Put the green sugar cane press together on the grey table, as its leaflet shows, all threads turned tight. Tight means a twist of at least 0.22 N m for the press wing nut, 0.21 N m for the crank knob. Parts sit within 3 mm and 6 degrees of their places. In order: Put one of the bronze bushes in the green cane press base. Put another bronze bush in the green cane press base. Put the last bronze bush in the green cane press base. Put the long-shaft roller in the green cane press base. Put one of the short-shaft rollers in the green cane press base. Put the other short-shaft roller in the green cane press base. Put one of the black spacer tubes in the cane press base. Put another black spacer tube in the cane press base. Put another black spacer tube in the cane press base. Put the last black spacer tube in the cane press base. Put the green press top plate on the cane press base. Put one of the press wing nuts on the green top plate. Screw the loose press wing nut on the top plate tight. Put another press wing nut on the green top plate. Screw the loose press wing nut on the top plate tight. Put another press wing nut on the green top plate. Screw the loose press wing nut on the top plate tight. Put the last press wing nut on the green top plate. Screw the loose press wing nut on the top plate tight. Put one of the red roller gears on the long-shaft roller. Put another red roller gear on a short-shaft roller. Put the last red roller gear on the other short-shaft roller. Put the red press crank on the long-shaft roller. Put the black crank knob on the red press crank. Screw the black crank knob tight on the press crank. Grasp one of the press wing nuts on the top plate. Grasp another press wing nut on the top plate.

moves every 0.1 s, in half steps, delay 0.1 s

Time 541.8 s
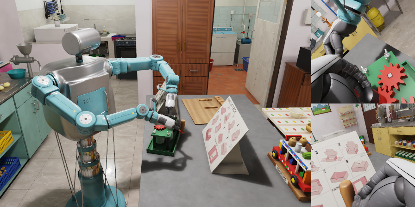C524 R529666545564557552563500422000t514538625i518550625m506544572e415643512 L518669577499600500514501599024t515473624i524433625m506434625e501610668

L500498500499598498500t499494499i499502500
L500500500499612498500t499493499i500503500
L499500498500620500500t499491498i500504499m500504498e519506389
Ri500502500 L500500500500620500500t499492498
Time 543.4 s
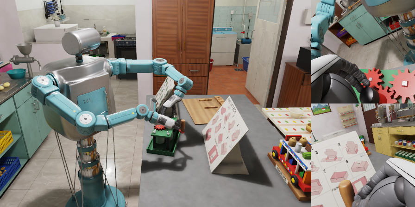C524 R529666545564557552563500422000t514538625i518550625m506544572e415643512 L518669577500600501576500565036t515479625i524428625m506428625e506612648

L500500500498394501500
L498498499498408501500
L498498501498416501500e482480547
L500500500500422500500
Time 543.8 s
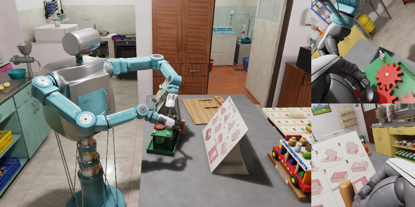C524 R529666545564557552563500422000t514538625i518550625m506544572e415643512 L518668577499600501511500599036t515479625i524427625m506428625e502609666

L498500499500426500500
L498502499500424500500t500496500i500503500m500503500e496508509
L500500500500418500500t500494500i500505500m500505500e501526498
L504498499500412500500m500505500
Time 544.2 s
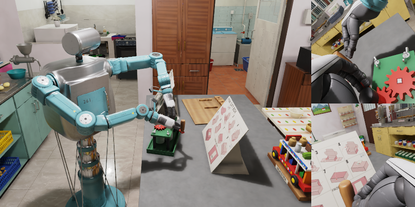C524 R529666545564557552563500422000t514538625i518550625m506544572e415643512 L518669577499600501455499590033t515477625i524429625m506429625e500607670

L504498499500404500500t500499500i500502500m500501500
L501500498500392500500t501495499i499501500m500502499
L501498498499428498500t502488497i499504499m500504498
L502500499499518498500t502483495i499507498m500507497
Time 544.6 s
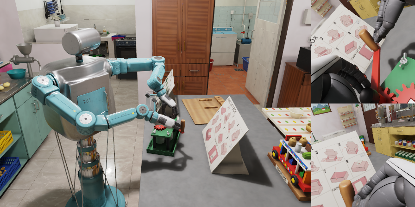C524 R529666545564557552563500422000t514538625i518550625m506544572e415643512 L518669577499600500408499539027t514474625i524432625m506432625e503611661

L502500501500582500500
L502498501498598501500t502483495i499506498m500507498e479484558
L502498499498594501500i499508498
L501498498498588501500t500484495
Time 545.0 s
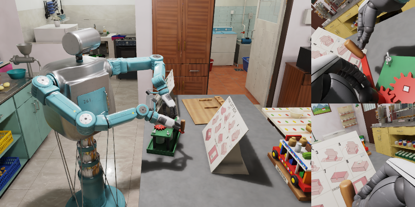C524 R529666545564557552563500422000t514538625i518550625m506544572e415643512 L518669577499600500440499580024t516472624i524433625m507434624e501610668

L502498499498582501500
L502498499498578499500
L501498498498580499500t500484496
L501498498500584500500t500485496i499507498e516502460
